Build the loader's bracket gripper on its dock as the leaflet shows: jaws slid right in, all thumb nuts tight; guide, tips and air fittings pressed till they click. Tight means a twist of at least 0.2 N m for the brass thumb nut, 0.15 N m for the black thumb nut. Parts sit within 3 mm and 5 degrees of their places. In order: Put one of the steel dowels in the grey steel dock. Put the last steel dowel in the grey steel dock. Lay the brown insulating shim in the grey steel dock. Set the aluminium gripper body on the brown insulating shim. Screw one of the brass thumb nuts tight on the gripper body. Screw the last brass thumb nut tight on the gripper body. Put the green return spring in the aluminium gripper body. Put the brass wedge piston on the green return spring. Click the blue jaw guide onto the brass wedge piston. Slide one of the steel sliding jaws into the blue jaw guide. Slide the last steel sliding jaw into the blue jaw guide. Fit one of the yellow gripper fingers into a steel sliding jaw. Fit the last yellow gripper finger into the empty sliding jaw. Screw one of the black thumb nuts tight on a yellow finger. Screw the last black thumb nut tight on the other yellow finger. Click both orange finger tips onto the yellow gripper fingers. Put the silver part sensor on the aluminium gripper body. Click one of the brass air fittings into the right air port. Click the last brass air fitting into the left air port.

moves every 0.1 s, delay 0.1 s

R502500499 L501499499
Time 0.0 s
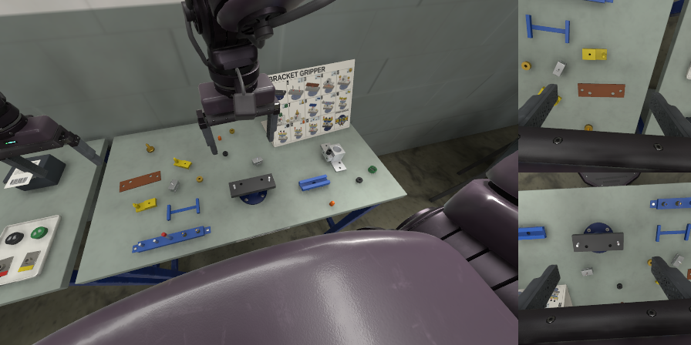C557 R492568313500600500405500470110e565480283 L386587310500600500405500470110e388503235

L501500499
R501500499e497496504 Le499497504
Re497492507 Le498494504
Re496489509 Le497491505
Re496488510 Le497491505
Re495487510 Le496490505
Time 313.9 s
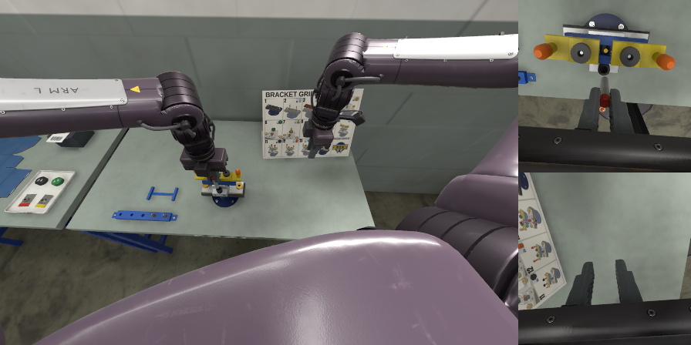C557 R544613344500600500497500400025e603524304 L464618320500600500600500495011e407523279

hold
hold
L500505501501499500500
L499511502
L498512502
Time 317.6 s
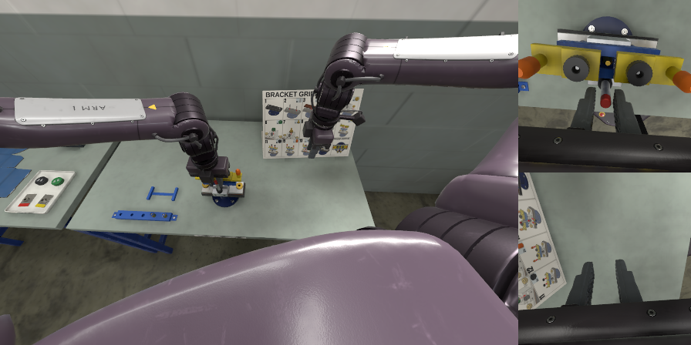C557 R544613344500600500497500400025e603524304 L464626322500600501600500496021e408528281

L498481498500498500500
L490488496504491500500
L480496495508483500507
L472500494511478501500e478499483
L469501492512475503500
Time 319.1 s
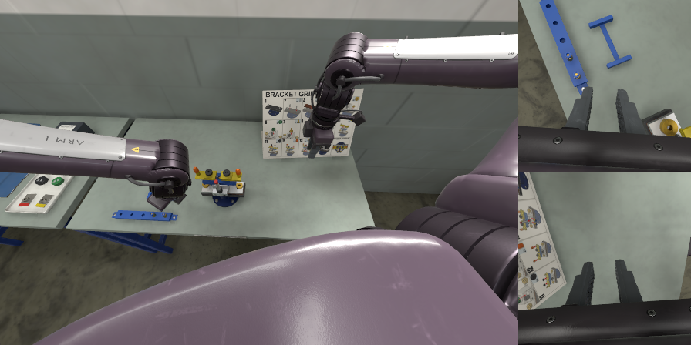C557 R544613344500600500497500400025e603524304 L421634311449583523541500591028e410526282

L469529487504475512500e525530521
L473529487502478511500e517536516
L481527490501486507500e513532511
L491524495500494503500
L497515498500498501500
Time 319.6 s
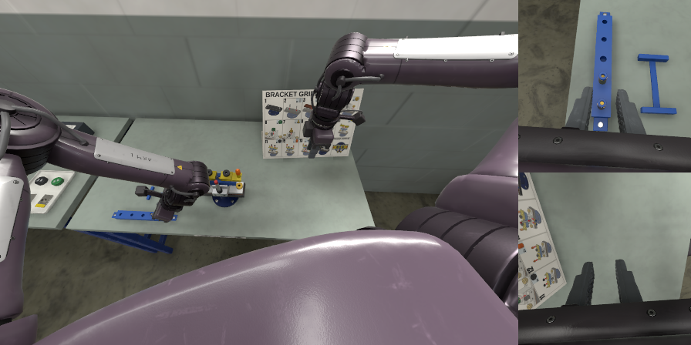C557 R544613344500600500497500400025e603524304 L408650305430571503505500600028e419541289

L500506498
hold
hold
L499500499
hold
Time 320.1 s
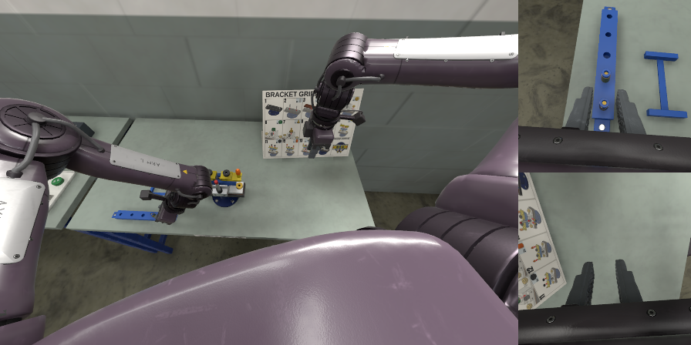C557 R544613344500600500497500400025e603524304 L407653305429571503504500600028e420543290

L499501499
L499507500
L498514500501500500500
L498517499
L499516499
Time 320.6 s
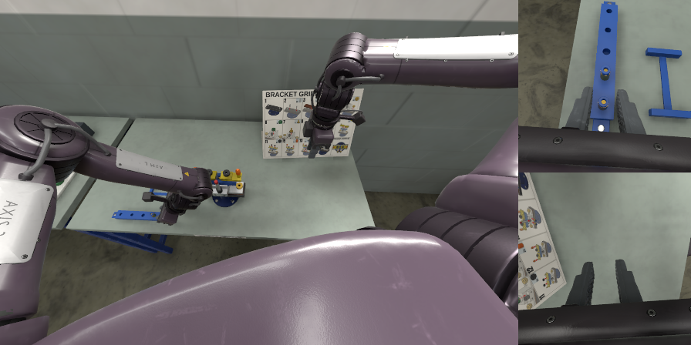C557 R544613344500600500497500400025e603524304 L407659306429571503504500600028e420547290

L500511499
L500505499
hold
hold
L499499499500500500472
hold
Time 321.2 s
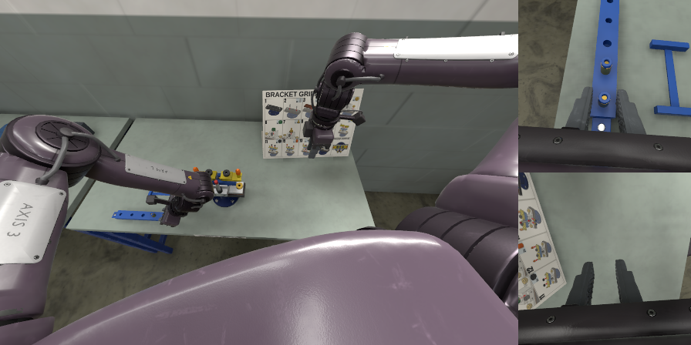C557 R544613344500600500497500400025e603524304 L407662306429571503504500600028e421550290

hold
hold
hold
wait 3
L500489498
L502480498500499499500
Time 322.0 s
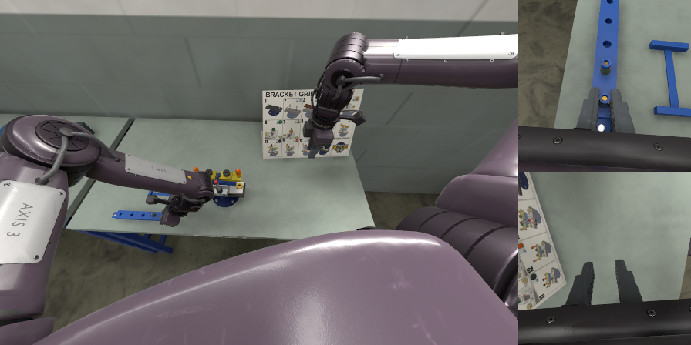C557 R544613344500600500497500400025e603524304 L407661306429571503504500600012e421548290

L510483497500493493500
L520489495501485486500
L527491494502480482500
L530492494503478480500
L532492495505478479500e473490484
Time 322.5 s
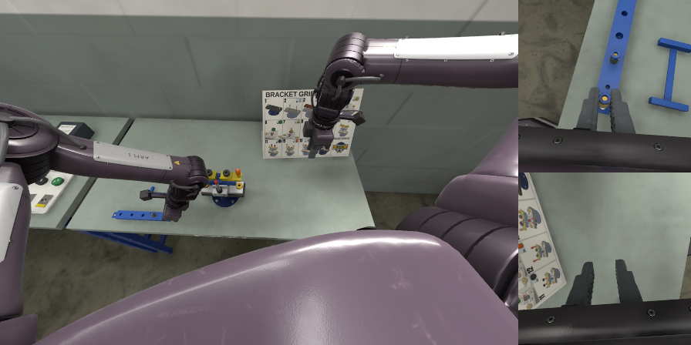C557 R544613344500600500497500400025e603524304 L419653304451586489476499597012e409541285

L533491496507478479500
L533491497509477480500
L533492498510477481500
L532493499511478482500
L532494499513478483500
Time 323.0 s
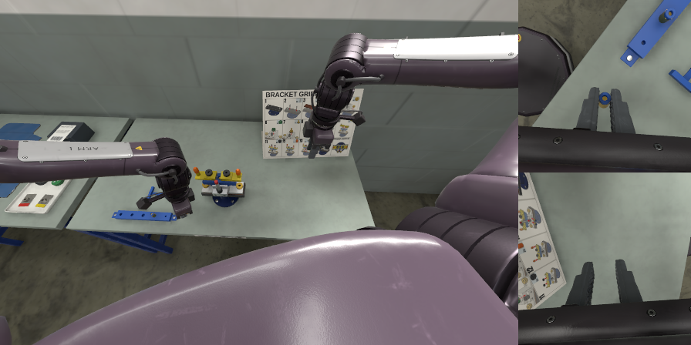C557 R544613344500600500497500400025e603524304 L435649303487599491441499581012e393539273

L531495500515477485500
L530496501516477486500e482511480
L530497501517478487500e486510483
L529497502518478489500
L528498502519478491500
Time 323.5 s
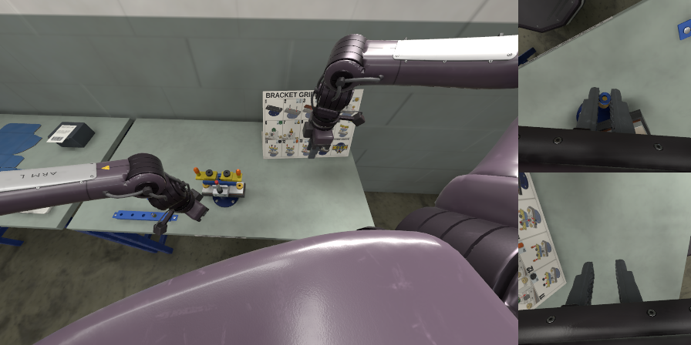C557 R544613344500600500497500400025e603524304 L453647305511597521412499548012e384546263

L527498503520478492500
L526499503521479494500
L524499505521480496500e519527521
L519501508520486497500e520516522
L511503510517492498500e519499521
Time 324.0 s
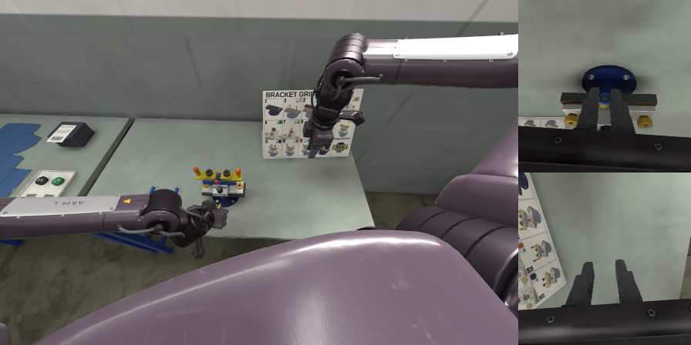C557 R544613344500600500497500400025e603524304 L467647308505578563400500508012e390558270

L503503507511496499500
L499501504506499500500
hold
hold
hold
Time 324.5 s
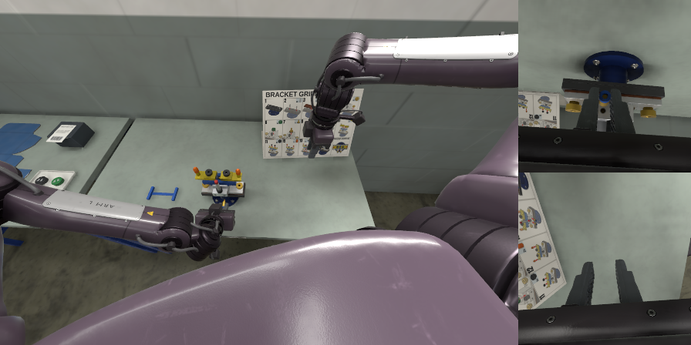C557 R544613344500600500497500400025e603524304 L468648311503570571400500504012e396554276

L500496504500499500500
L500493510500498500500
L499495509
L499498506
L500499506
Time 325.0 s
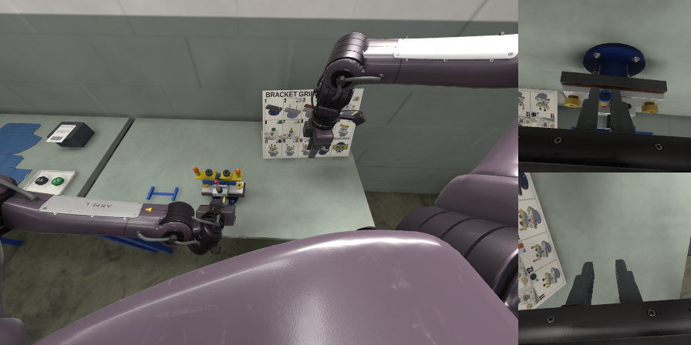C557 R544613344500600500497500400025e603524304 L468646314502571571400500502012e393559272

L500499505
hold
hold
hold
L500499502
L500499505
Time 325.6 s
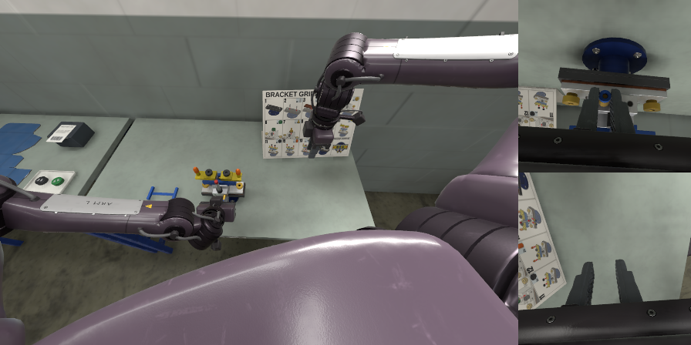C557 R544613344500600500497500400025e603524304 L468646317502571571400500502012e393559272

L500499507500499500500
L500499510
L499499512
L499499514
L499499515
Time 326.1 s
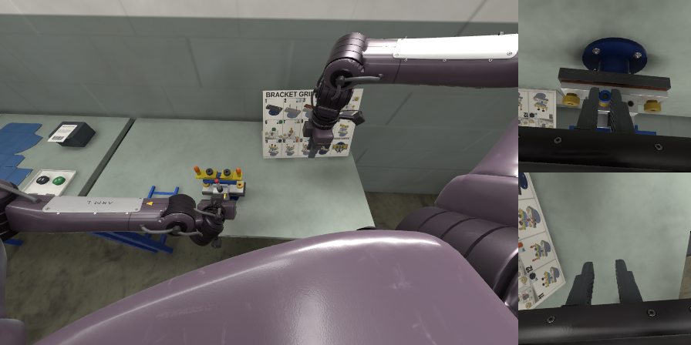C557 R544613345500600501497501400025e602524306 L468646319502572569400500502012e392561272

L500500515
hold
hold
hold
L500500510
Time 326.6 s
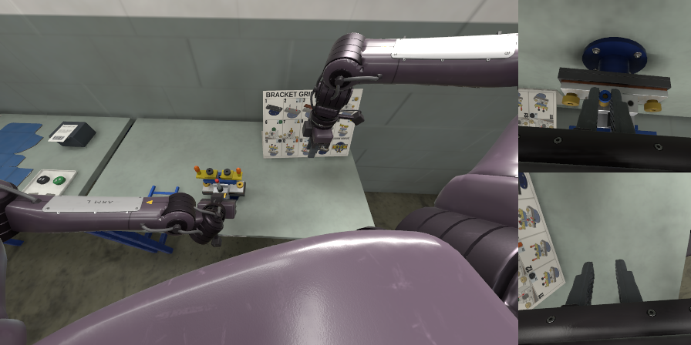C557 R544613345500600501497501400025e602524306 L469646319502572569400500503012e392562273

L500500505e504494505
L500499501502499500500
L500499497
L500499496
hold
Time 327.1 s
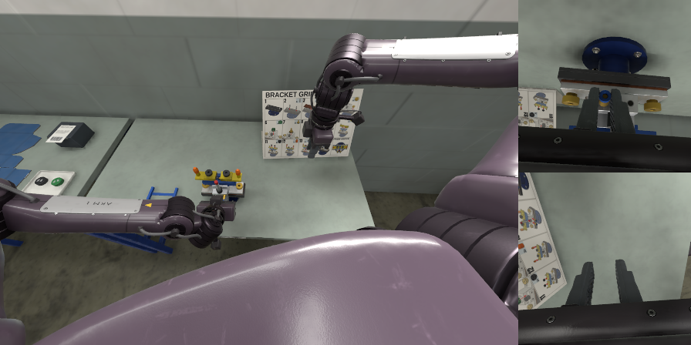C557 R544613344500600500497500400025e603524304 L468646316501571570400500502012e392560271

hold
hold
L500500496501500500510
L500500496501499500508
L500500496500499500500
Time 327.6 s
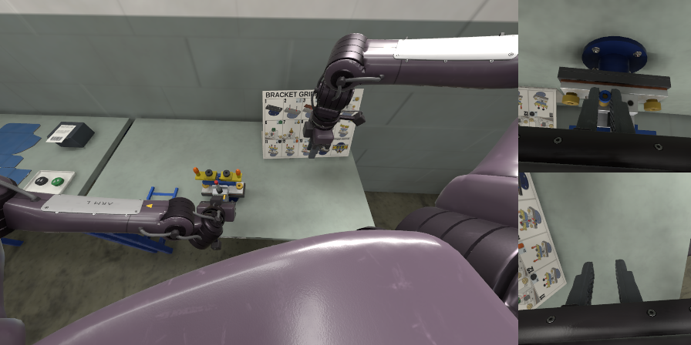C557 R544613344500600500497500400025e603524303 L468646316501571571400500502019e393560272

hold
L499499499
hold
hold
hold
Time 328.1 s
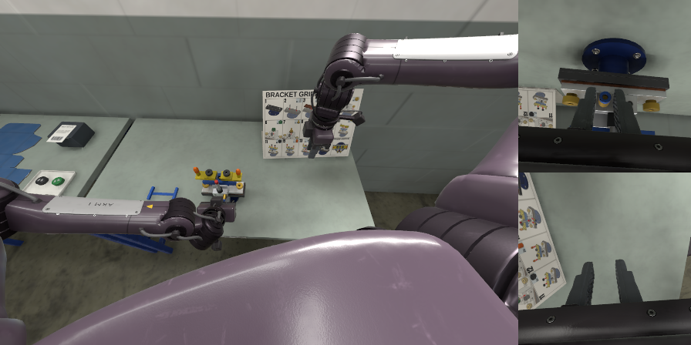C557 R544613344500600500497500400025e603524304 L468646316501571571400500501020e393561271

hold
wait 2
L499496495
L499491491
L499489489
L498490488499501500500
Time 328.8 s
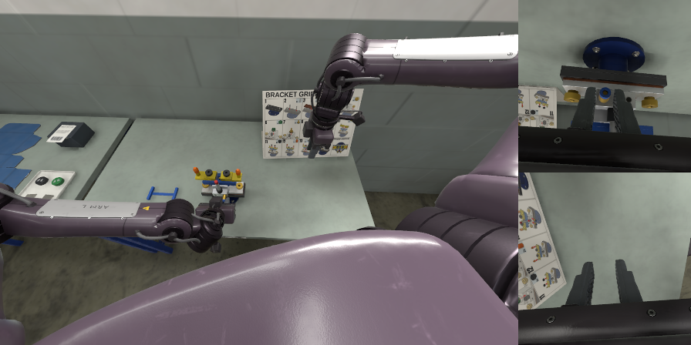C557 R544613344500600500497500400025e603524304 L468642313501571570400500502020e390562269

L491494491494507501500e486489487
L482498495488514501507e480471481
L476499496483518503500e479468477
L472499494480520504500e483471476
L470499493480520506500
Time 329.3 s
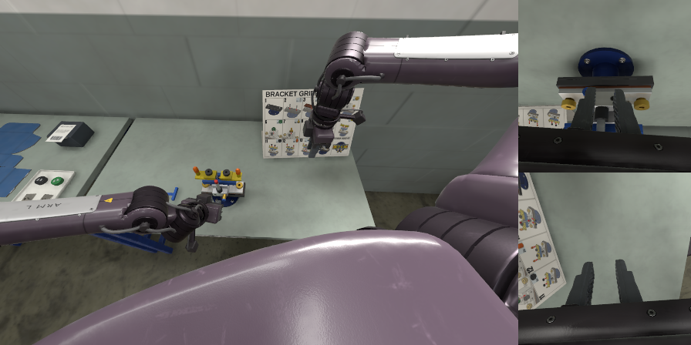C557 R544613344500600500497500400025e603523304 L457641310514588546405499531027e381550258

L469499493481520508500
L469499494481521509500
L469500495481521510500
L468501496483521512500e512483518
L467501496484521514500e516483523
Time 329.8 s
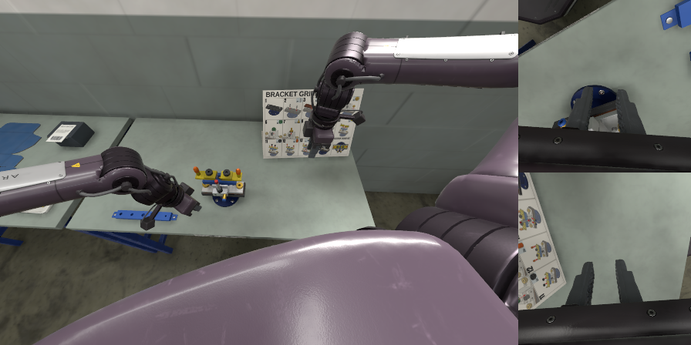C557 R544613344500600500497500400025e603524304 L441641307509599512422500563027e382540259

L466502495485521515500e519487525
L466502496486520516500e523490527
L465503497488520518500e526491528
L464504497490521518500
L464504499491521519500
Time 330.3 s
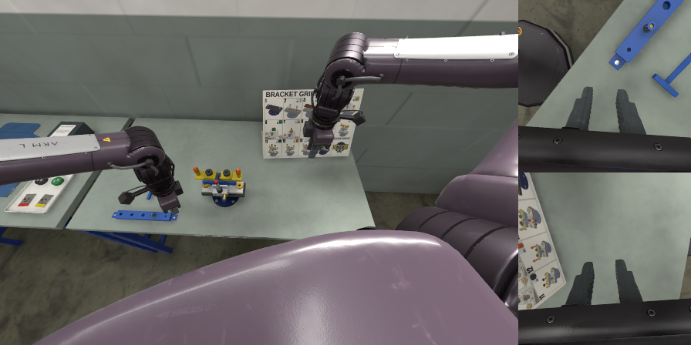C557 R544613344500600500497500400025e603524304 L420643305474596488457500590027e393534271

L464505499492521520500
L465506499494521520500
L465506501496521520500
L466507502498520520500
L468509502499519519500e522510516
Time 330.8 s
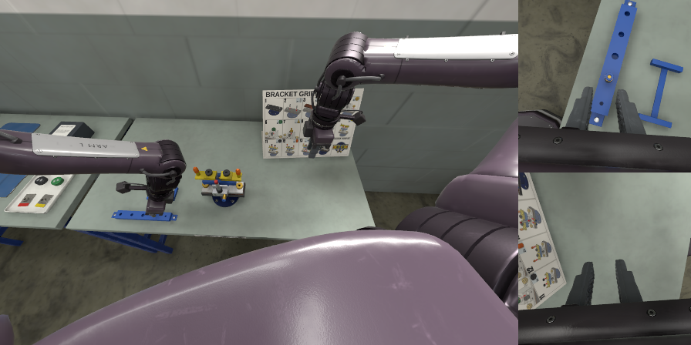C557 R544613344500600500497500400025e603523304 L401647306437578497495500600027e405536281

L478515501500513514500
L489518500501507507500
L496514499501503503500
L499507498
L500502499
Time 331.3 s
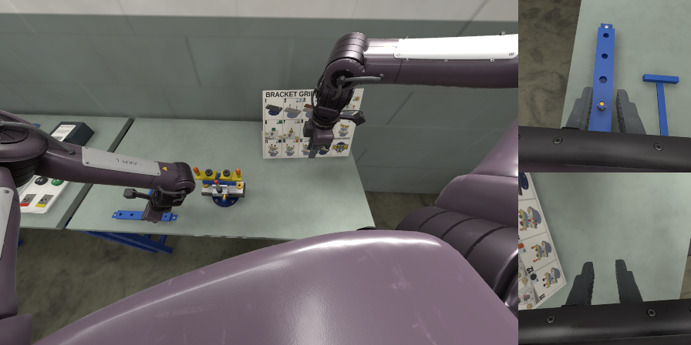C557 R544613344500600500497500400025e603524304 L396653306429571503505500600027e411543286

hold
hold
L499507498
L498515497500500499500
L499517497
L499515498
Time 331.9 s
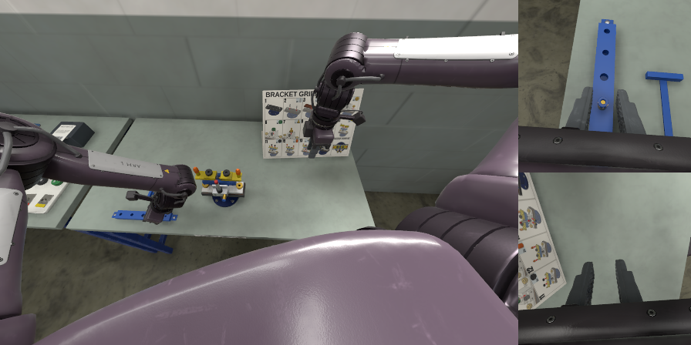C557 R544613344500600500497500400025e603524304 L396659306430571503505500600027e411547286

L500510499
L500505499500500500500
hold
hold
L499500498500500500472
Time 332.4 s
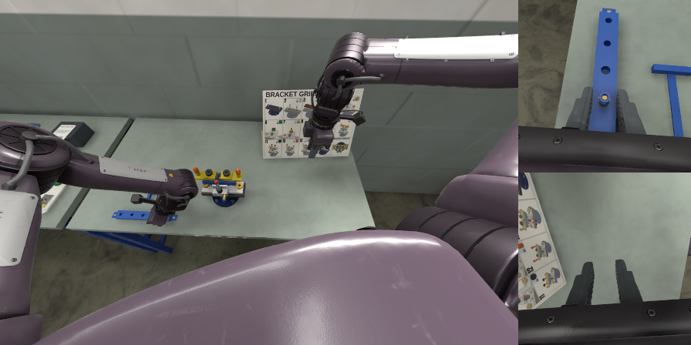C557 R544613344500600500497500400025e603524304 L396662306430571503505500600027e412549286

hold
L500500499
hold
hold
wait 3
L499489499
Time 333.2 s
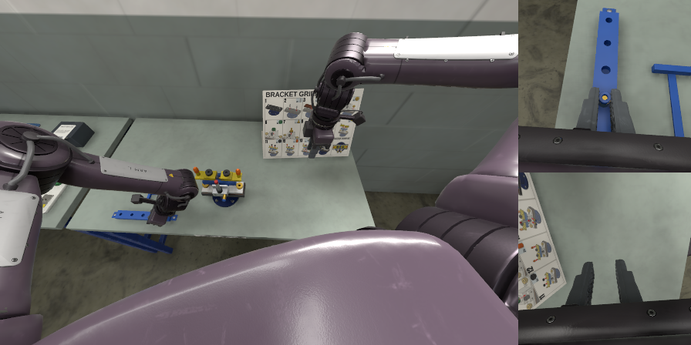C557 R544613344500600500497500400025e603524304 L396662306430571503505500600012e412549287

L501480498500499499500
L511482496500492493500
L521489495501485486500
L528491495502481482500e482487488
L532491494503479480500e482488487
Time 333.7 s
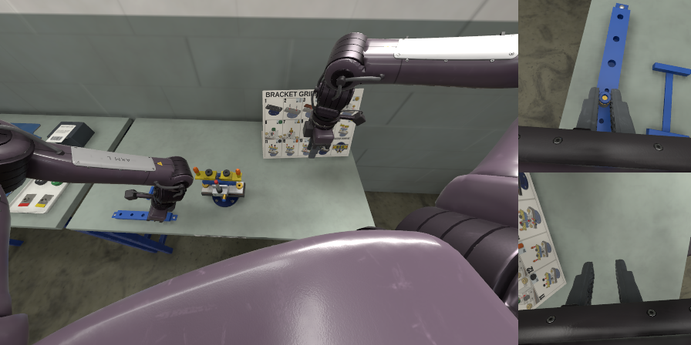C557 R544613344500600500497500400025e603524304 L404654305444583492485499599012e405541282

L533491494504477480500
L534491496506477480500
L534492497509477480500
L534492497510477481500
L533493498512477482500
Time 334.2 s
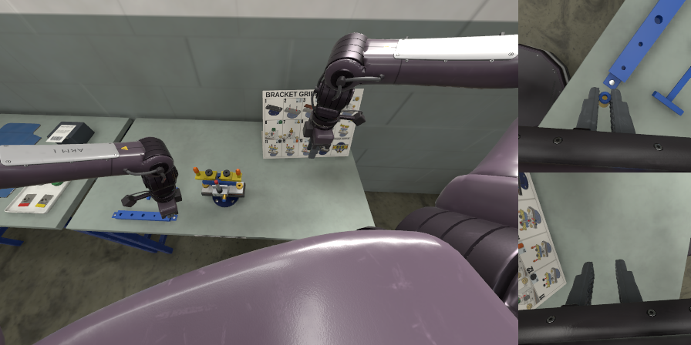C557 R544613344500600500497500400025e603524304 L424649303483598489445500583012e391539270

L533494500513478483500
L533495501515478484500
L532495501516477486500e482509474
L532496501517477487500e486510478
L531497501518478489500
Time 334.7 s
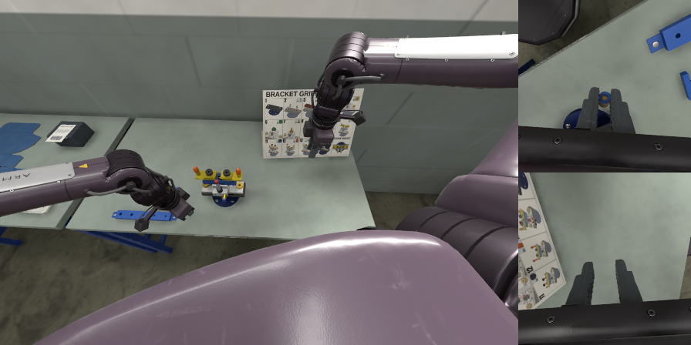C557 R544613344500600500497500400025e603524304 L444647305511597521412500548012e380544256

L530498502519478491500
L529499502520478492500
L527499503521478494500
L525499504521480495500e509523513
L519501507519486497500e511516516
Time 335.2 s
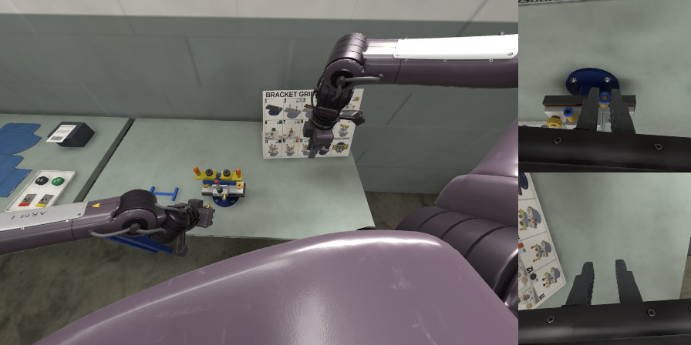C557 R544613344500600500497500400025e603524304 L457646307508582556401501512012e380556256

L511503509516492499500e515502523
L504504507511496500500
L499502505506499500500e512492517
L499501502503501500500e504496506
Le501501501
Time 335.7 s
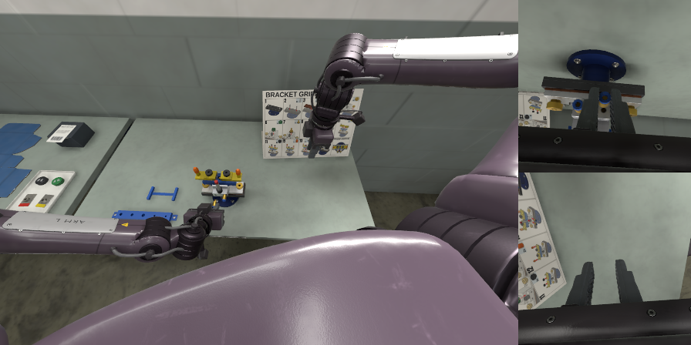C557 R544613344500600500497500400025e603524304 L460647311503571570400501504012e386555265

hold
hold
hold
hold
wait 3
L500498503501498500500
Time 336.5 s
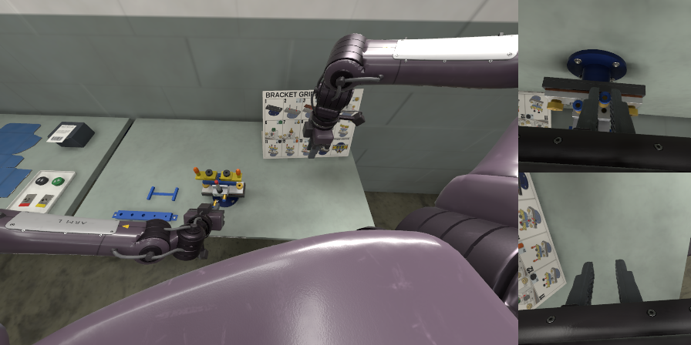C557 R544613344500600500497500400025e603524304 L460648311504571571400501505012e386555265

L500495509501496501500
L499496509
L498498506
L499499505
L500500504
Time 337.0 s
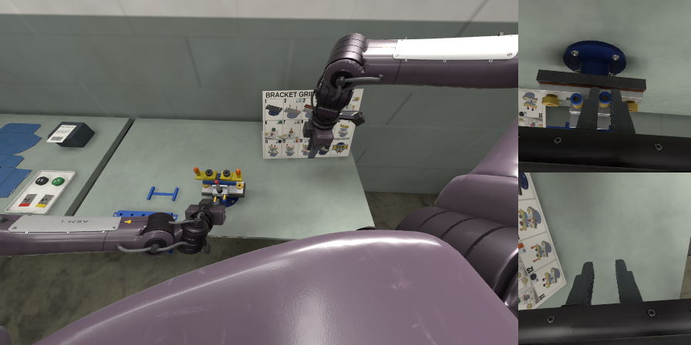C557 R544613344500600500497500400025e603524304 L460647315500570571400500501012e385560262

L500499503
L500500502
hold
hold
L500500501
